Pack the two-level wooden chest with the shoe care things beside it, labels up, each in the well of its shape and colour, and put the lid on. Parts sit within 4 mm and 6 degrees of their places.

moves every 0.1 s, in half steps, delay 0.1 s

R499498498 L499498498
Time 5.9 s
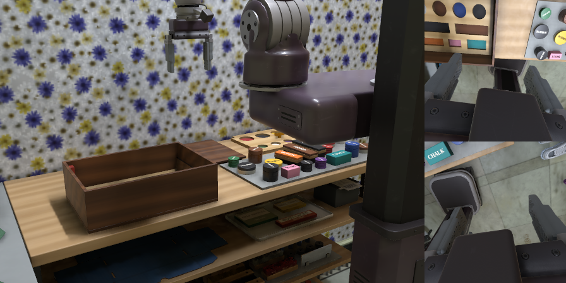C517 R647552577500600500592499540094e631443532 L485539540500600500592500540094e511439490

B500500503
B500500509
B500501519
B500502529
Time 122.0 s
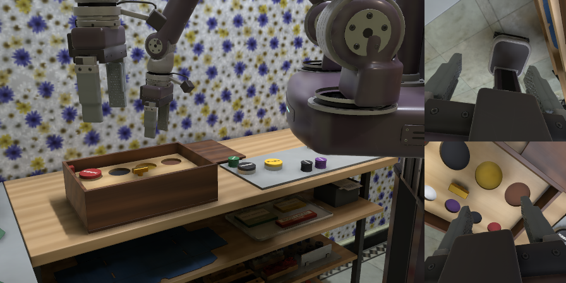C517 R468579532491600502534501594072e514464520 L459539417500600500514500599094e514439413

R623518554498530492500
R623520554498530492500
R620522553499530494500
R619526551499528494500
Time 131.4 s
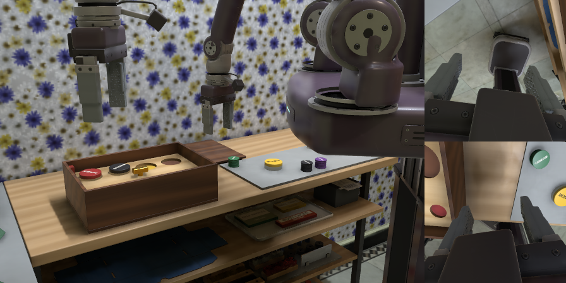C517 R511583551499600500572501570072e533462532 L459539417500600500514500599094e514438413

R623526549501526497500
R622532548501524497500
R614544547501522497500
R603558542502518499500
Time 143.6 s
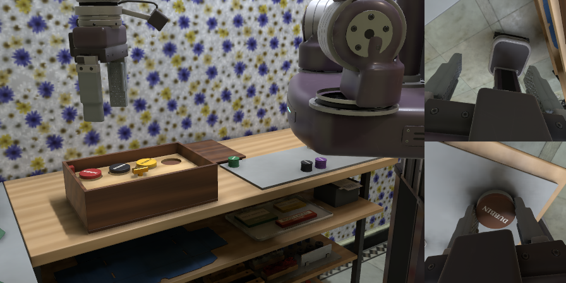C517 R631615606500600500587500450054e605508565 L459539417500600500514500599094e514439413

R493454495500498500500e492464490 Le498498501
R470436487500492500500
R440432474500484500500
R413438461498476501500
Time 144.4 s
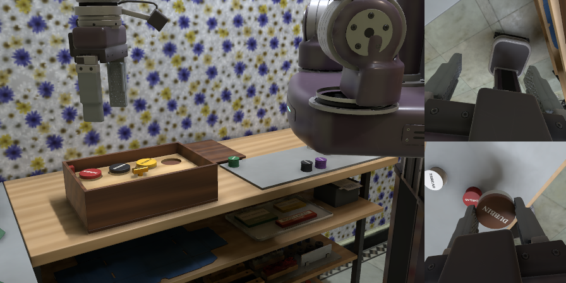C517 R601595593501600501598499480054e587479557 L459539417500600500514500599094e514438413

R383480448498456501500
R383482448499452503500
R383482448497450504500
R383482448499448503500
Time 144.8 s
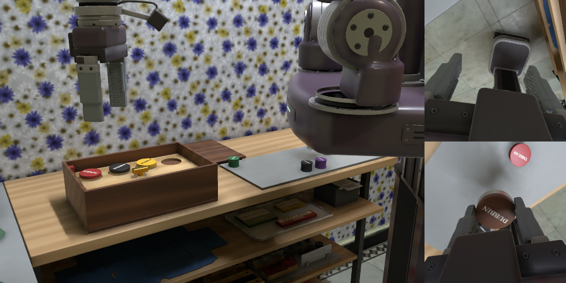C517 R578592584501600501599499510054e572471551 L459539417500600500514500599094e514438413

R383482448499448503500
R383482448499448503500
R383484448499446503500
R384482450499446503500
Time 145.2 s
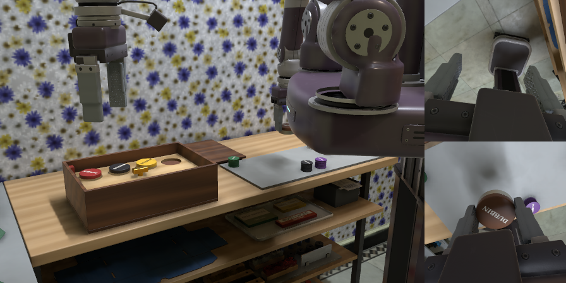C517 R552588573501600502588498548054e556466544 L459539417500600500514500599094e514438413

R382482451497448504500e435488460
R381482449496448502500e438492461
R383482448499448503500e439494463
R384482450497450504500e442496465
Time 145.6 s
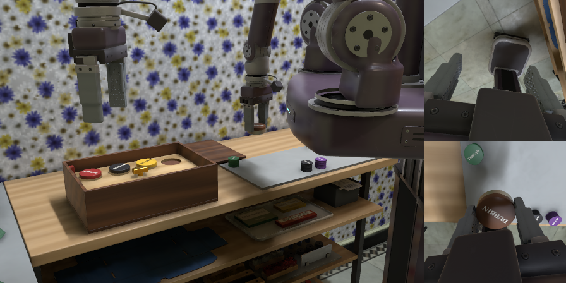C517 R527584562501600502563498578054e542464536 L459539417500600500514500599094e514438413

R384484450497452504500e443502467
R382484451497454504500e444506469
R381486449499456503500e444512469 Le500500500
R381494449499458503500
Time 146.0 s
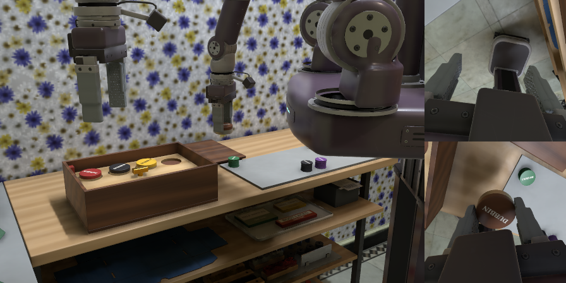C517 R501581552500600501532499595054e529465528 L459539417500600500514500599094e514439413

R384504450499460503500
R390520453498466501500
R405534459499474503500
R437544473499484503500
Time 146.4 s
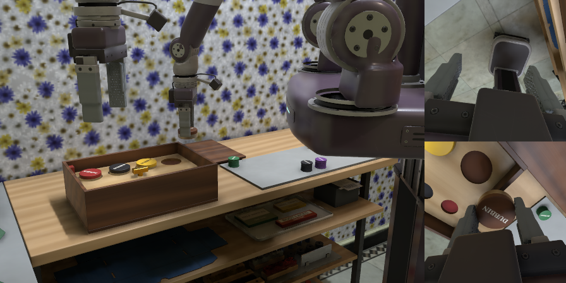C517 R477584541500600501505499600054e515474523 L459539417500600500514500599094e514438413

R470544487499492503500
R490526494
hold
hold
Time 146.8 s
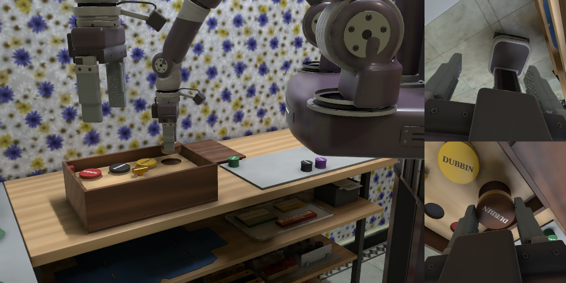C517 R470592539499600501500499600054e512480523 L459539417500600500514500599094e514438413

hold
R500512500
R502524499
R503530501
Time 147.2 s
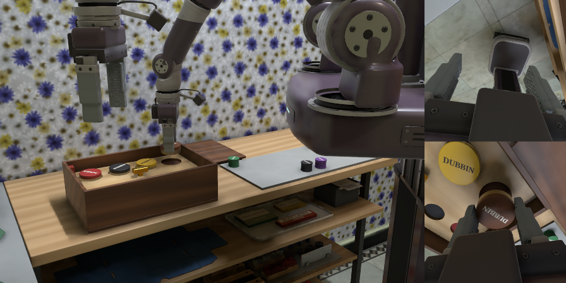C517 R470594538499600501500499600054e511482523 L459539417500600500514500599094e514438413

R504530500
R502522499
R502514499
R502510499
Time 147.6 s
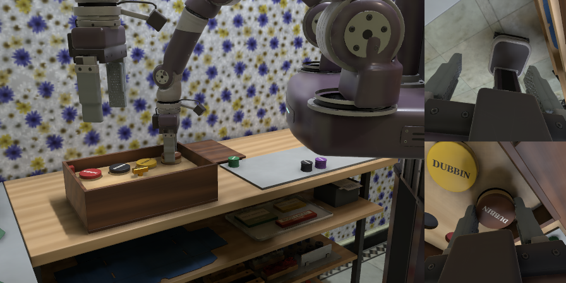C517 R470600539499600501500499600054e509486524 L459539417500600500514500599094e514438413

R502506499
hold
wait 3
R504498500
hold
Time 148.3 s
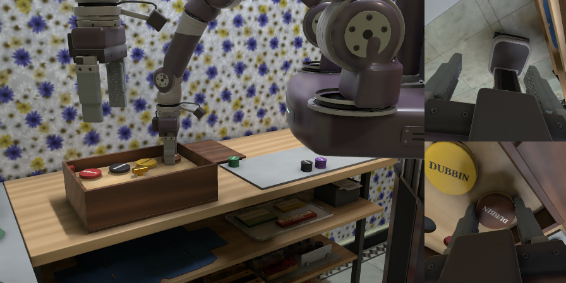C517 R470601538499600501500499600054e509487524 L459539417500600500514500599094e514438413

hold
R502498499500500500510
R502498499500500500509
hold
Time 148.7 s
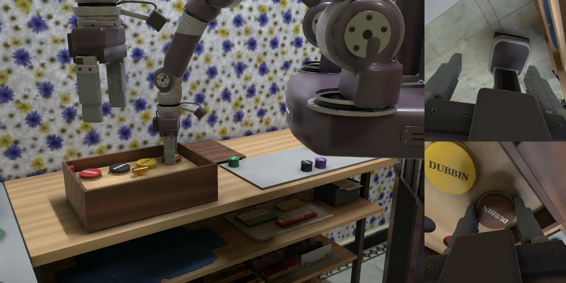C517 R470601538499600501500499600063e509487524 L459539417500600500514500599094e514438413

hold
R502494499
R503472501
R508444502
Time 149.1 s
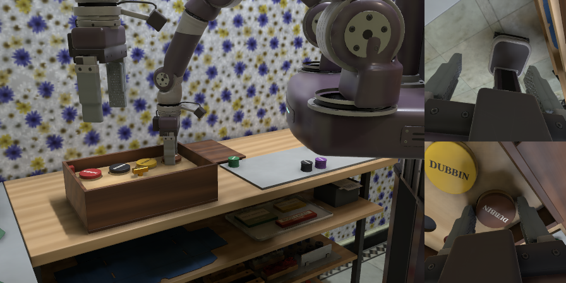C517 R470599539499600501500499600063e510485524 L458539417500600500514500599094e514438413

R523418513500506500500
R538404525500514500489
R562422543499528498500
R587454560499540498500
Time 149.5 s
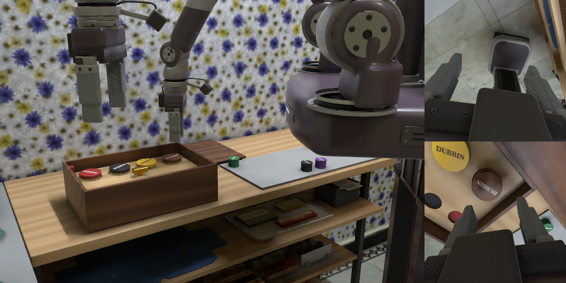C517 R481580546498600501515499599052e519470525 L459539417500600500514500599094e514438413

R602490570499552498500
R606516574498558496500
R606536572498558496500
R602550570501554497500e539532551 Le500498500
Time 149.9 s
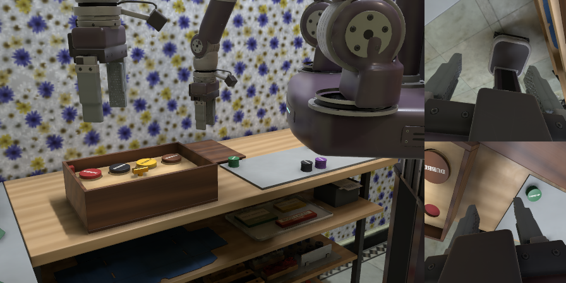C517 R500583560499600500549501587052e530468535 L459539417500600500514500599094e514439413

R593568561501544497500
R577578549502532499500
R549572530504520498500
R524558514
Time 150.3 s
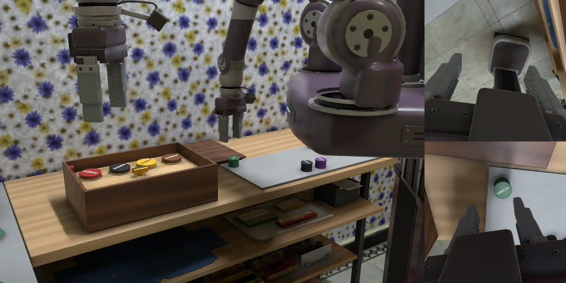C517 R516599571500600499569501572052e535479546 L459539417500600500514500599094e514438413

R509532504502502499500
hold
R504498498
hold
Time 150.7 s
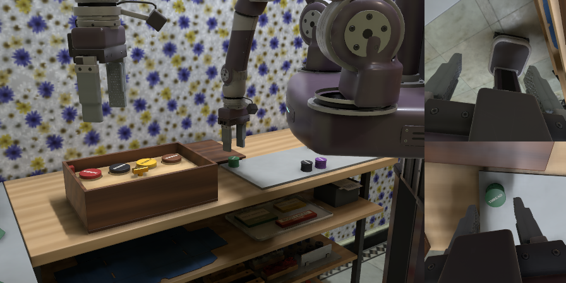C517 R517603571500600500570500571052e534483548 L459539417500600500514500599094e514438413

R502502499
R501520502
R499540503
R501546502
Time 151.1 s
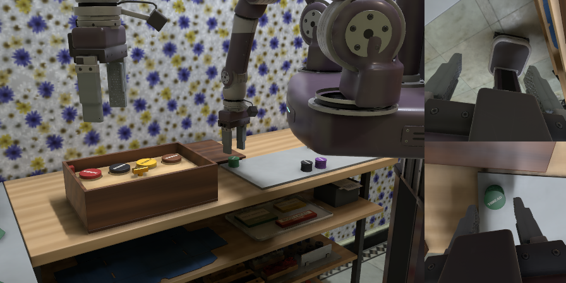C517 R517609572500600500570500571052e533487549 L459539417500600500514500599094e514438413

R502538499
R502524499
R502512499
R502504499
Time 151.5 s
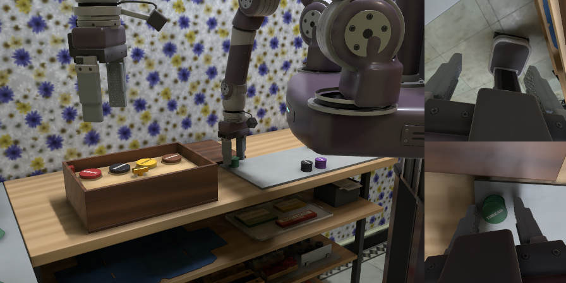C517 R517614572500600500570500571052e532492551 L459539417500600500514500599094e514438413

hold
hold
R501498497500500500469
hold
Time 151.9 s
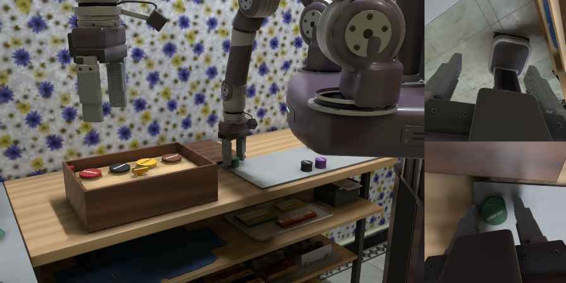C517 R517615572500600500570500571035e532493551 L459539417500600500514500599094e514438413

hold
hold
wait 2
R502476499
R499450494
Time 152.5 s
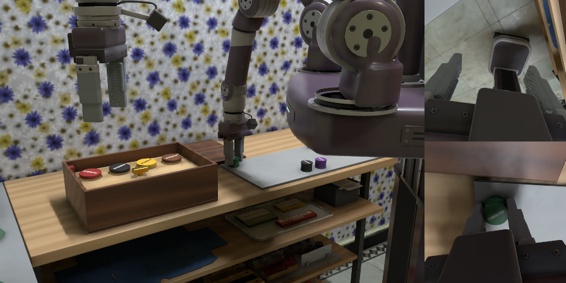C517 R517613572500600500570500571034e533491550 L459539417500600500514500599094e514438413

R484426479500498500500
R465414460500494500500
R441420439500488500500
R426434422497482499500
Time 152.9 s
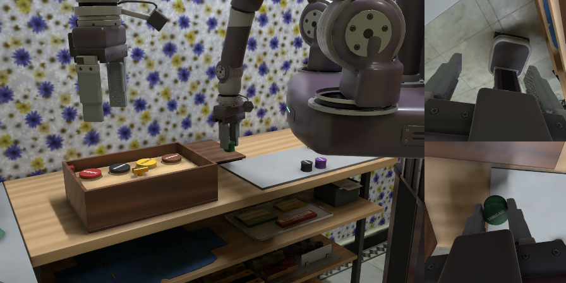C517 R509596564500600501567499575034e531477541 L459539417500600500514500599094e514438413

R417450411497478499500
R413462406498476501500
R410470406498474501500
R412476405496472502500
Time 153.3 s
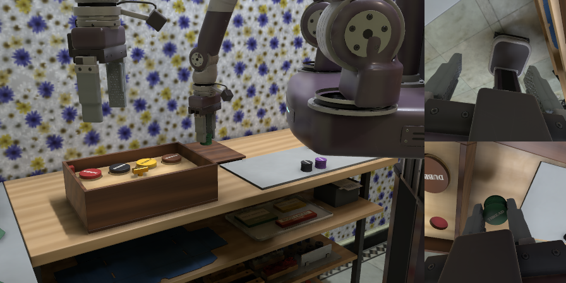C517 R488587542501600502550498586034e522471527 L459539417500600500514500599094e514438413

R409480404496472502500
R409482404496470502500
R409482404498470501500e465518444 Le498498501
R409480404499470503500
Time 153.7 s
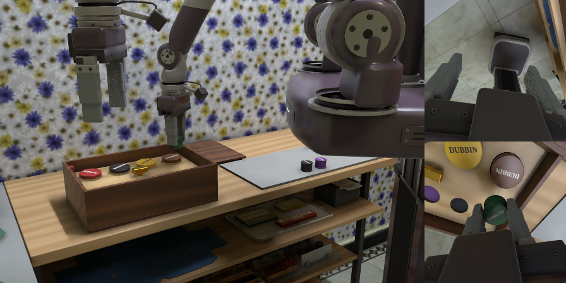C517 R468583521500600501530499595034e514473514 L458539417500600500514500599094e514438413

R411482403499472503500
R409486404498472501500
R407492405498474501500
R409500404499476503500
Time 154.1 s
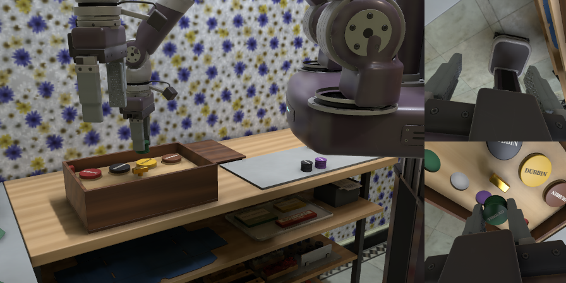C517 R450581503501600501513499599034e504480503 L459539417500600500514500599094e514438413

R414518410499478503500e442556452 Le497502499
R425534420499482503500e442564456
R451546447497490504500e461564471 Le498502501
R476546472497496504500e479552486
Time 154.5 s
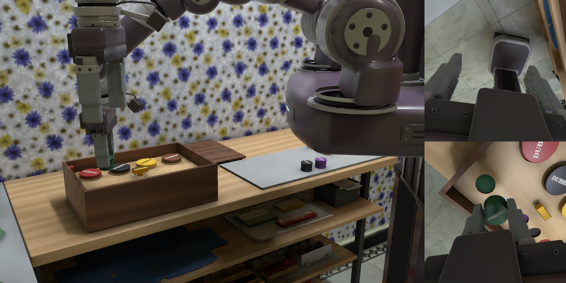C517 R434589486500600501500499600034e493493494 L458540417500600500514500599094e514438413

R494528489
R499506498
hold
hold
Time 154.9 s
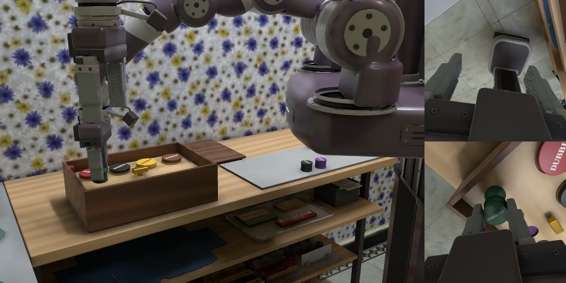C517 R434591486499600501500499600034e492496493 L459539417500600500514500599094e514438413

R500512500
R500524500
R501532502
R501530502
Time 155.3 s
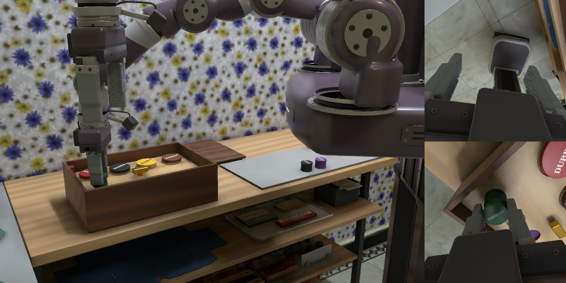C517 R433596486499600501500499600034e492501493 L458539417500600500514500599094e514438413

R503524501
R503516501
R503508501
R503504501
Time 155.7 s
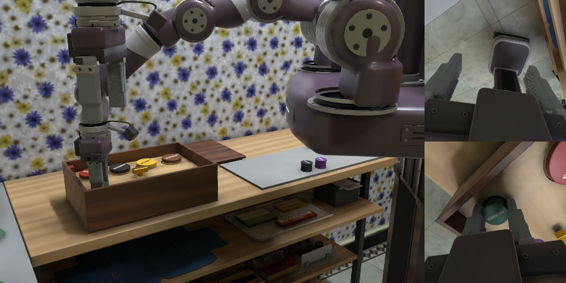C517 R433600486499600501500499600034e491504493 L459539417500600500514500599094e514438413

hold
hold
R503500501500500500510
R503500501500500500509
hold
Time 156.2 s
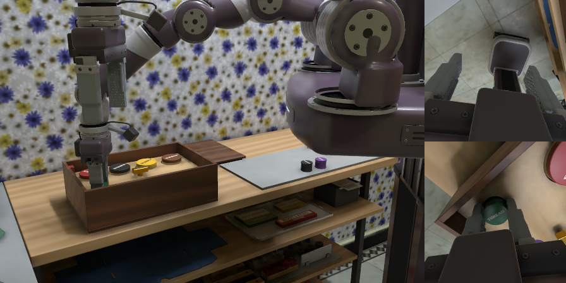C517 R433601486499600501500499600044e491505493 L459539417500600500514500599094e514438413

hold
R503484501
R504460503
R516440512500502500500
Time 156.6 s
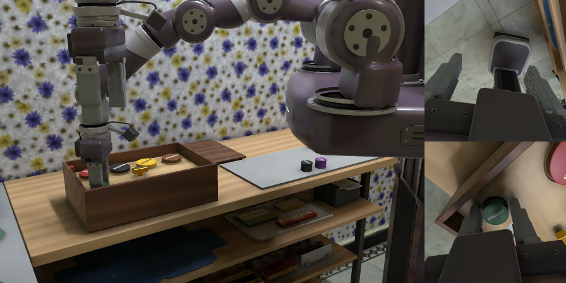C517 R433598486499600501500499600043e492501493 L458539417500600500514500599094e514438413

R539428529500506500500
R564430550500512500500
R584446570499518498500
R596466580501522497500
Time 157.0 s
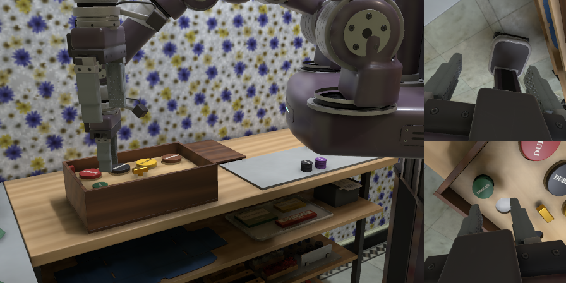C517 R445584496498600500508500600043e499480499 L459539417500600500514500599094e514438413

R602482583501524497500
R602494583501526497500
R602500583501528497500
R603502585501530497509
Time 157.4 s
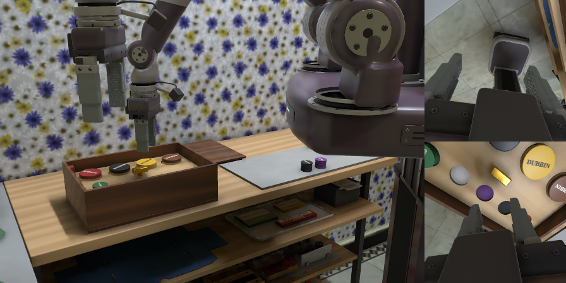C517 R467582514498600500527500596043e509468509 L459539417500600500514500599094e514438413

R603504585501530497500
R602504583501532497500
R604504582501534497500
R604504582501534497500
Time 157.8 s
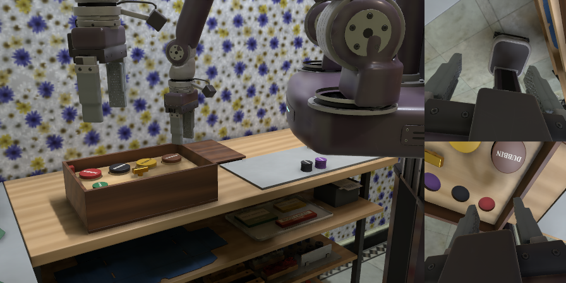C517 R486582530499600500546501589052e518463521 L459539417500600500514500599094e514438413

R602504583501534497500
R602504583502534499500
R601506581502534499500
R601506581501534497500
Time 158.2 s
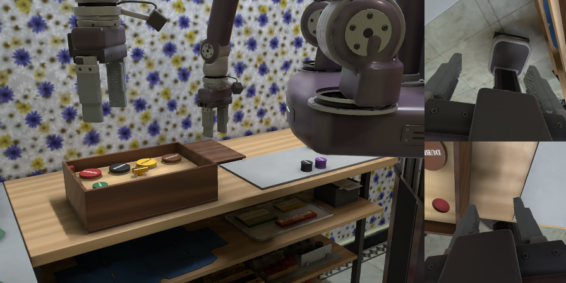C517 R507584548499600500567501574052e530461535 L459539417500600500514500599094e514438413

R602504583501534497500
R604504582501534497500
R603506580503534496500
R601506581503534496500
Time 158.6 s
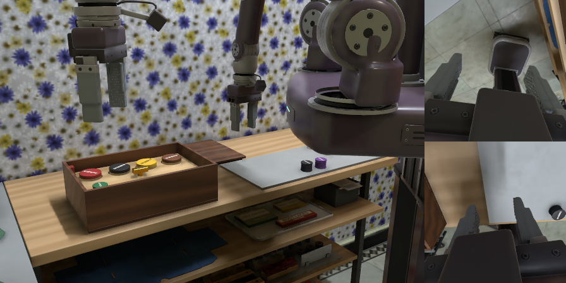C517 R529585566499600499584502555052e544462547 L459539417500600500514500599094e514438413

R601504584502534499500
R602504583501532497500
R604504582503530496500
R602506583503530496500
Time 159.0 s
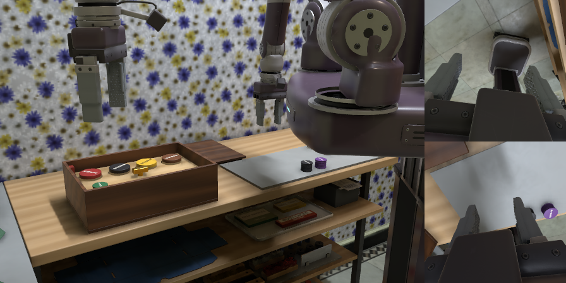C517 R550586584499600499594501533052e558466558 L459539417500600500514500599094e513438413

R601508581501528497500
R601514581501526497500
R601520581502526499500
R597532577502522499500
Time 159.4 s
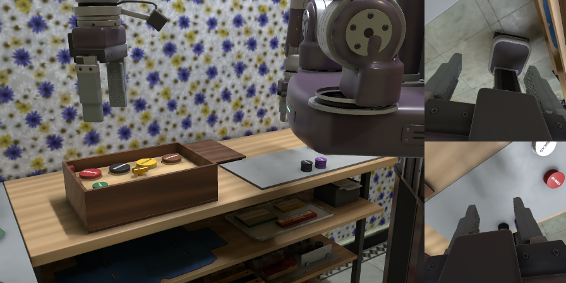C517 R572589602499600499599501513052e572474566 L459539417500600500514500599094e513438413

R586548569503518496500
R564556551503512496500
R539554529504508498500
R517538511
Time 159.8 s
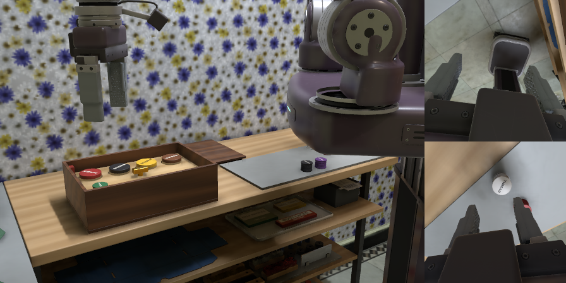C517 R588599615499600499600501501052e580489573 L459539417500600500514500599094e513438413

R505516502
hold
R502500499500500500500
R502500499
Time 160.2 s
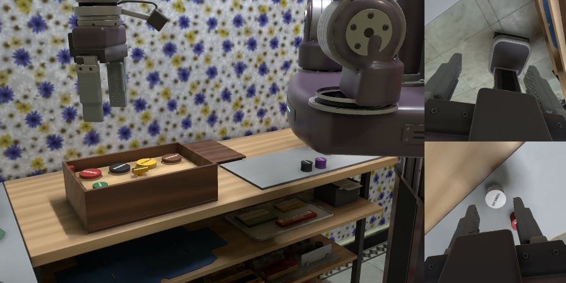C517 R589603616500600500600500500052e581491574 L459539417500600500514500599094e513438413

hold
R501508497
R503530496
R504542498
